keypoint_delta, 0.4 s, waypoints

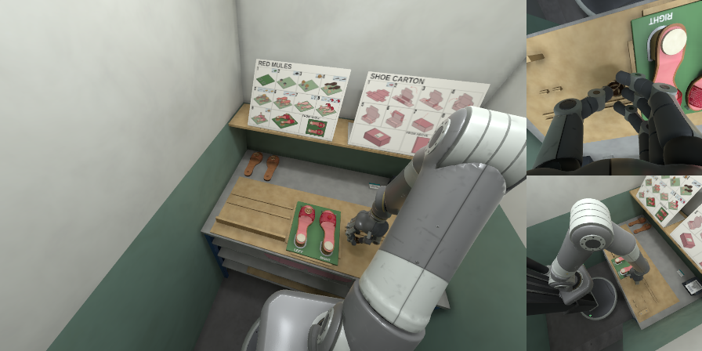R 412 806 384, -1 100 1, -84 -2 55, 14, tips 0 -14 175, 30 11 176, 0 23 179, -30 10 176. Base. Camera 1713, 0 73 68, 100 0 0

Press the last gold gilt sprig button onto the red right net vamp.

R444480584488500516505500481t500504498i500500500m500495499r500500500 B500500500
